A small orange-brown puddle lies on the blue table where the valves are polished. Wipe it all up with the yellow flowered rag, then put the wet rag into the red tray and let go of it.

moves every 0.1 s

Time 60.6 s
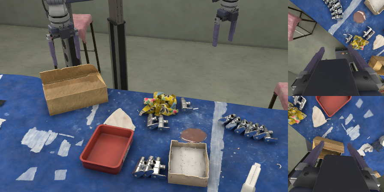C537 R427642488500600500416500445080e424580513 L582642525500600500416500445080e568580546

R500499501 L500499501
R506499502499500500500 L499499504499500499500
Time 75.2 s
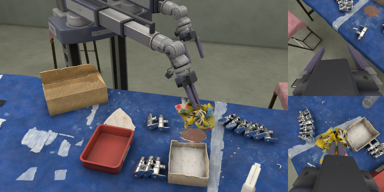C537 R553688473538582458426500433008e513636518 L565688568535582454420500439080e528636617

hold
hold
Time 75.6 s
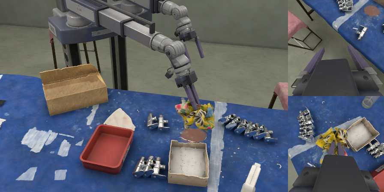C537 R553688473538582458426500433008e513636518 L565688568535582454420500439080e528636617

R500511500e500512501 L500511500e500512501
R500519500e500520500 L500519501e500520501
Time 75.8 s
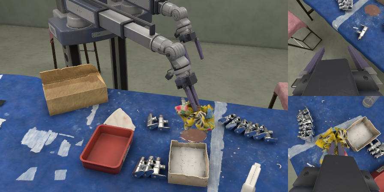C537 R553691473538582458426500433008e513638518 L565691568535582454420500439080e528638617

R500525501e501523500 L500525501e501523499
R499530501e502525498 L499531500e503525497
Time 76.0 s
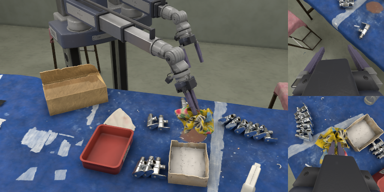C537 R553696473538583458426500433008e513643518 L565696569534582455420500439080e529643617

R499530500e502525498 L500531500e503525497
R499529500e502525498 L500530500e502525498
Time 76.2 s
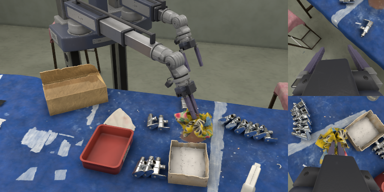C537 R553701473537583459426500433008e514648517 L565701568534583456420500439080e529648616

R500527500e500525500 L500527501e500525500
R500527501e500525500 L499527500e500525500
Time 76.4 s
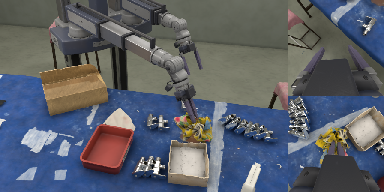C537 R553706473537583459426500433008e514653517 L565706568534583455420500439080e529653616

R500527500e501525500 L499527500e500525500
R500528500e501525500 L499528500e501525499
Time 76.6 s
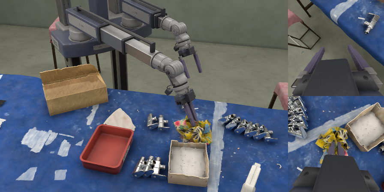C537 R553711473537583459426500433008e514658517 L565711568534583455420500439080e529658616

R499527500e500525500 L500528500e501525500
R499527500e500525500 L500527500e501525500
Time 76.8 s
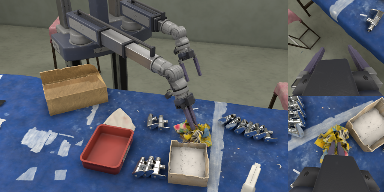C537 R553716473537583459426500433008e514663517 L565716568534583455420500439080e529663616

R499524500e499525502 L500525500e499525501
R500519500e498523503 L499519501e498523504
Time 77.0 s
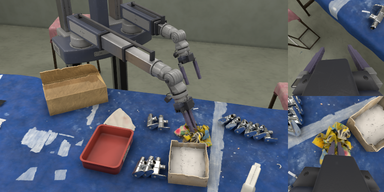C537 R553721473537583458426500433008e513668517 L565721568534582455420500439080e529668616

R500511501e498514503 L499511501e498514503
R500503501
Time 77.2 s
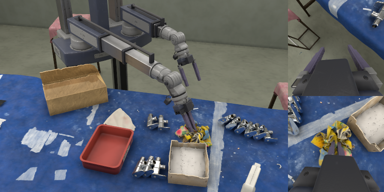C537 R553723473538582457426500433008e513671518 L565723569535582454420500439080e528671617

hold
hold
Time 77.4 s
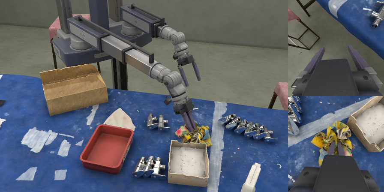C537 R553723473538582457426500433008e513671518 L565723569535582454420500439080e528671617

hold
hold
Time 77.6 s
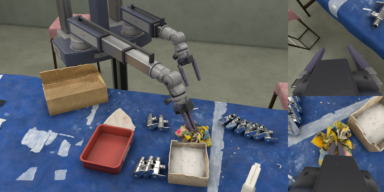C537 R553723473538582457426500433008e513671518 L565723569535582454420500439080e528671617

R507500499
R513500500501499500500
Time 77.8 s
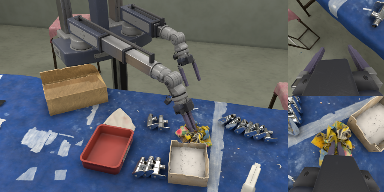C537 R554723473538582457426500433009e513671518 L565723569535582454420500439080e528671617

R515500509501498500500
R508500518501497500500
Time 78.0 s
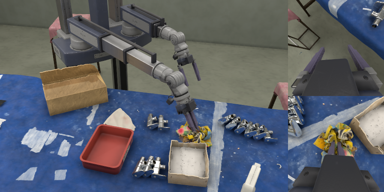C537 R557723474539582457426500432009e515671518 L565723569535582454420500439080e528671617

R492500520501499500500
R476501513501501500500
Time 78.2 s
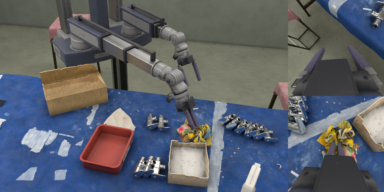C537 R555723478539582458427500432008e514671522 L565723569535582454420500439080e528671617

R467501499501503501500
R468501486501504501500
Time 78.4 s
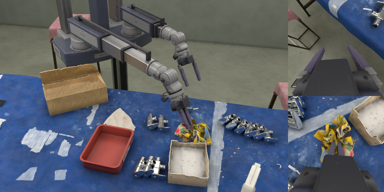C537 R549723477539582457426500433008e509671523 L565723569535582454420500439080e528671617

R479501474501505501500
R492501467500504501500 L500499499
